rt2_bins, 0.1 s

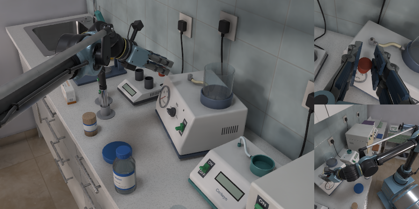R 411 786 240, 56 64 -53, 75 -66 0, 25. Camera 626 -154 711, -20 82 -54, 97 24 0

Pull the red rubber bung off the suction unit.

0 118 119 115 128 128 130 255
